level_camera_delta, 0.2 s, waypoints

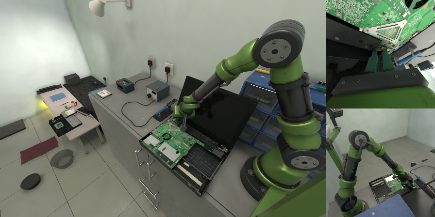R 85 516 548, -12 87 48, -99 -11 -6, 17. Camera 557, 0 63 77, 100 0 0

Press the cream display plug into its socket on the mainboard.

R499498500498520498498
